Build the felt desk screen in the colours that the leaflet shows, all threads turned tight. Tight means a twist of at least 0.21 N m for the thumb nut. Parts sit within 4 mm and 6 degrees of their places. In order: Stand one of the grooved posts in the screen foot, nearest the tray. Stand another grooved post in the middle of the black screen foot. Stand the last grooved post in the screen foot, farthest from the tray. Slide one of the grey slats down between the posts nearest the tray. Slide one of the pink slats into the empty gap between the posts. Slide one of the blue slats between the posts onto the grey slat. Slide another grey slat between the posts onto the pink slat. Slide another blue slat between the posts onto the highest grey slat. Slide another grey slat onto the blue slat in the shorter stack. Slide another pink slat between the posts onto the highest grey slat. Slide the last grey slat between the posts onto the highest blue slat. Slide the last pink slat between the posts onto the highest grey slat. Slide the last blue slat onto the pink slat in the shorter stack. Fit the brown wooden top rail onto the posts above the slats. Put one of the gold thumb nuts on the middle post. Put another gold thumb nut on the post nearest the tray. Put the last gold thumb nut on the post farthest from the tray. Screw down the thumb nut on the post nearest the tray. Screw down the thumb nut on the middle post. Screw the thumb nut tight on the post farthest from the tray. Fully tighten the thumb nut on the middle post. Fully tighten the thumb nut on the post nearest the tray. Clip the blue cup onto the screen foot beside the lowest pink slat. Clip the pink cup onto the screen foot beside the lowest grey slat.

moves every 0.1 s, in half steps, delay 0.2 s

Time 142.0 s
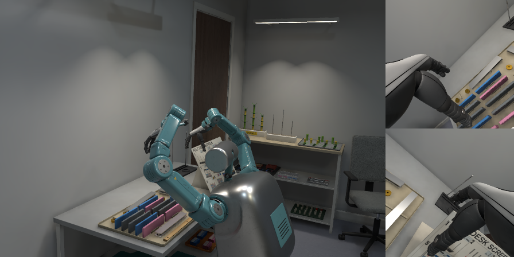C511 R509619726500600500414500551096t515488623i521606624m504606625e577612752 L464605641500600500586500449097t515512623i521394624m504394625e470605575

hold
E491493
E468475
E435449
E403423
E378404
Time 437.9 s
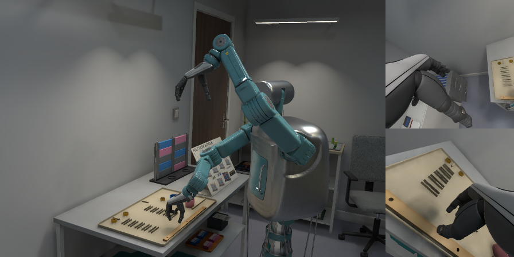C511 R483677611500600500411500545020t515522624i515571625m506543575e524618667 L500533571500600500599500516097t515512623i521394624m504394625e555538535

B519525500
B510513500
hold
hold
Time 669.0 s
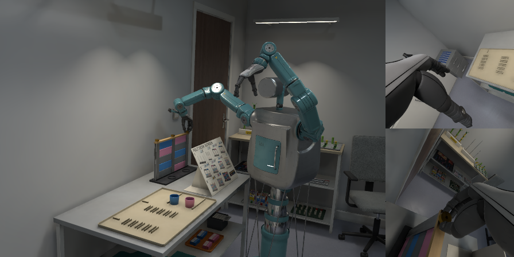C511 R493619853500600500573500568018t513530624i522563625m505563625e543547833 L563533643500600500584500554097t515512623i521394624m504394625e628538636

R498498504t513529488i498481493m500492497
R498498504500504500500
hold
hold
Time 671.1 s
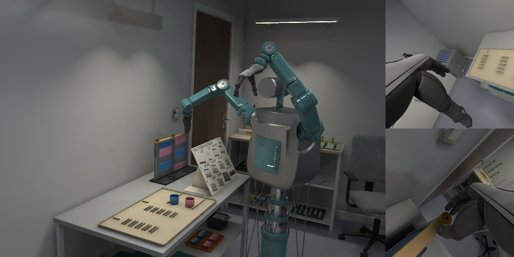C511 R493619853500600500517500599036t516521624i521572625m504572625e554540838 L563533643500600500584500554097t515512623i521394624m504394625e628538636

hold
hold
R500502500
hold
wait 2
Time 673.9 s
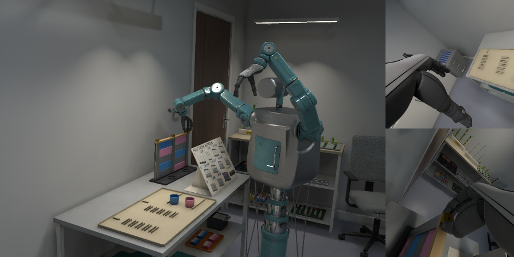C511 R492619853499600500563501578017t512531623i521561624m505566625e545546834 L563533643500600500584500554097t515512623i521394624m504394625e628538636

Rt499500500i500501500m500501500
Rt499499500i500501500
Rt500499500i499502500m500502500
Rt500498500i499502500m500502500
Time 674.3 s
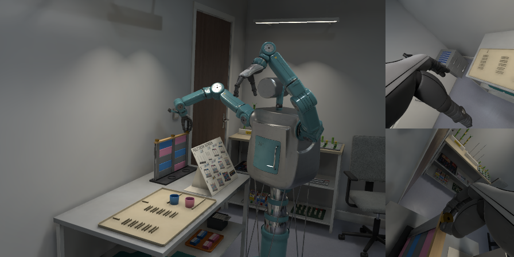C511 R493619853499600500563501578022t511529624i522563625m505568625e545546834 L563533643500600500584500554097t515512623i521394624m504394625e628538636

Rt500493500i499505500m500506500
Rt502488500i499511500m500509500
Rt503490500i500512500m499506500
Rt503495500i500507500m499502500
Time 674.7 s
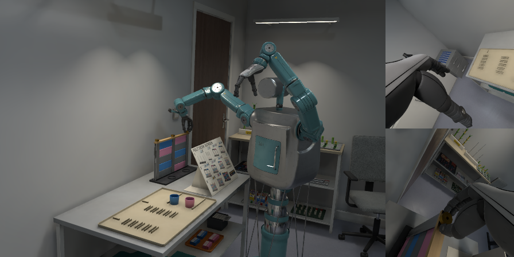C511 R493619853500600499563501577038t512520624i521572625m505575625e545546834 L563533643500600500584500554097t515512623i521394624m504394625e628538636

R500498500i500501500
R500490500
R500478500
R500464500i500500501
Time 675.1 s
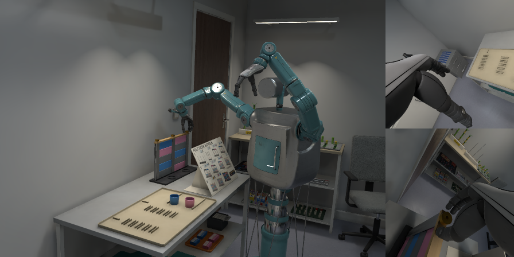C511 R493618853500600499563501577043t514518624i521576625m504575625e545545834 L563533643500600500584500554097t515512623i521394624m504394625e628538636

R500456500
R500460500
R500472500
R500486500
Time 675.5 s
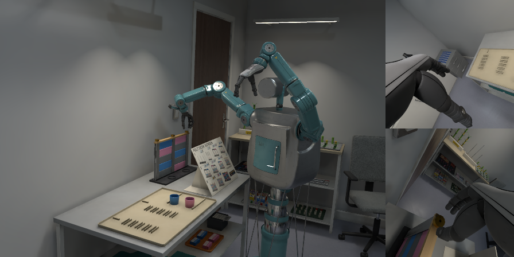C511 R493610853499600499563501577043t514518624i521576626m504575625e547542833 L563533643500600500584500554097t515512623i521394624m504394625e628538636

hold
hold
hold
B504502500
B513508499
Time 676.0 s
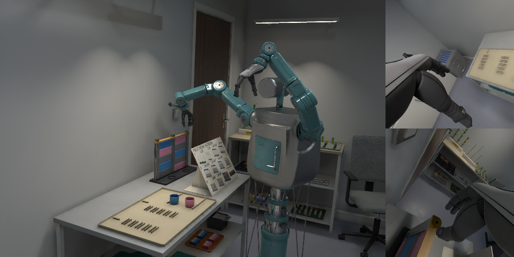C511 R493609853499600499563501577043t514518624i521576626m504575625e547542833 L563533643500600500584500554097t515512623i521394624m504394625e628538636

B522514498
B524515498
B516510499
R501500504
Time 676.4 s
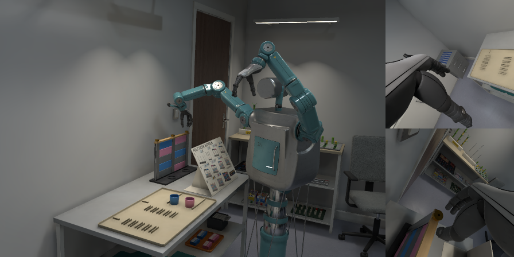C511 R489609843500600500564501577043t514518624i521576626m504575625e544542825 L558534633500600501584499554097t515512623i521394624m504394625e623538628

hold
hold
hold
hold
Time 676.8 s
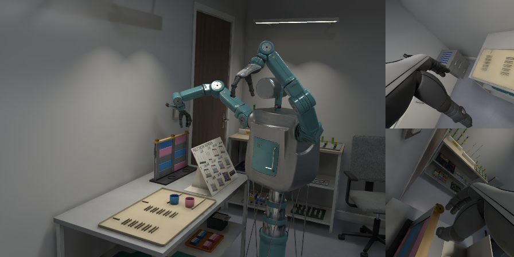C511 R489609844499600499564501577043t514518624i521576626m504575625e543542824 L558533635500600500584500554097t515512623i521394624m504394625e623538627

hold
hold
hold
hold
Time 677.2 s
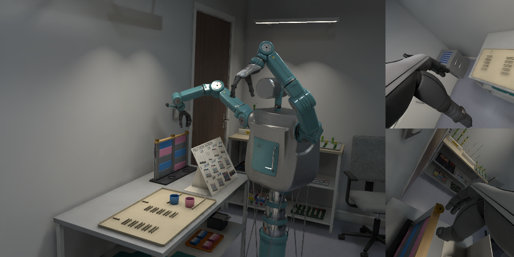C511 R489609844499600499564501577043t514518624i521576626m504575625e543542824 L558533634500600500584500554097t515512623i521394624m504394625e623538627

R499486499
R499470501
R500450500
R501438499
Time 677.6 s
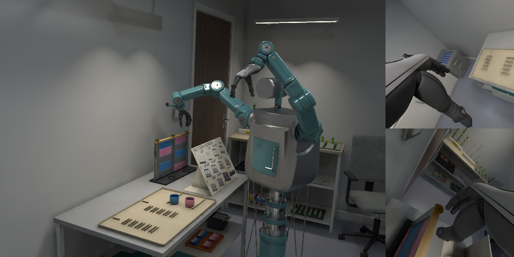C511 R489606844499600499564501577043t514518624i521576626m504575625e544541823 L558533634500600500584500554097t515512623i521394624m504394625e623538627

R501442499
R500460500
R500480500
R500494500
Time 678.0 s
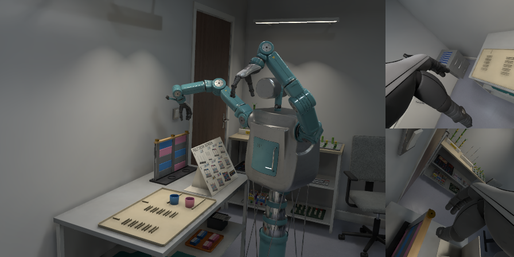C511 R489594844499600499564501577043t514518624i521576626m504575625e545537822 L558533634500600500584500554097t515512623i521394624m504394625e623538627

hold
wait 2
R500502500497498500500
R503504500493494498500
R504506499487488495500
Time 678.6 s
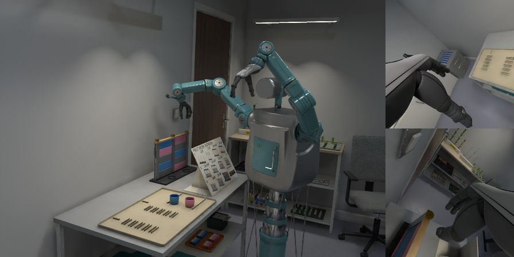C511 R489594844500600499563501577043t514518624i521576626m504575625e545537822 L558533634500600500584500554097t515512623i521394624m504394625e623538627

R506506497483482494500
R506508497479478492500
R507510496475472490500
R510510493469466490500e513510520
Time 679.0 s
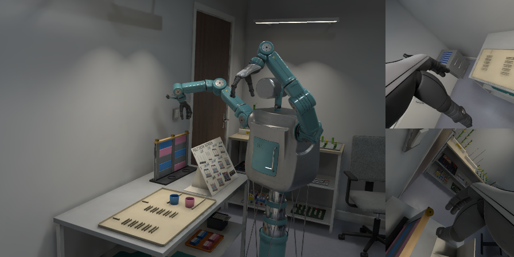C511 R490595843505599487554508584043t514518624i521576626m504575625e547539825 L558533634500600500584500554097t515512623i521394624m504394625e623538627

R512512492466462490500
R512512489464456490500
R512514486461450493500
R512514484456444494500
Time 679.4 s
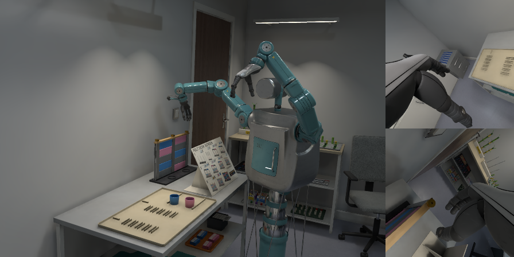C511 R493597841516594470534523591043t514518624i521576626m504575625e550542830 L558533634500600500584500554097t515512623i521394624m504394625e623538627

R514514482455438495500
R512512481455434498500
R509510478453428502500
R510510475453424505500e509534524
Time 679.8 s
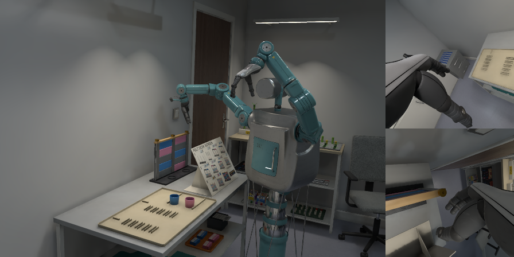C511 R497600836540578452491555583043t514518624i521576626m504575625e553549837 L558533634500600500584500554097t515512623i521394624m504394625e623538627

R510510475454420509500
R507508475456418514500
R503508473455416519500
R500506473458414522500
